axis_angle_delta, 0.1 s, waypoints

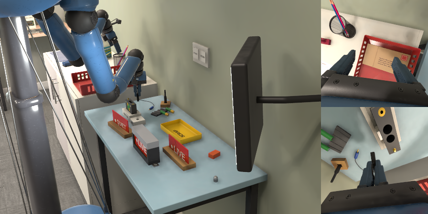R 474 97 107, 12 25 -96, -88 47 1, 9. L 586 509 260, 39 17 -90, -9 -97 -22, 94. Base. Camera -508 -1575 824, 51 77 -38, 82 -57 -5

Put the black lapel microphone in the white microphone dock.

right position: -0.4 -2.9 0.0; rotation: 0.69 -0.37 0.62 8.9; gripper: 0.0
left position: 0.0 0.0 0.0
base: 0.1 0.0 0.0
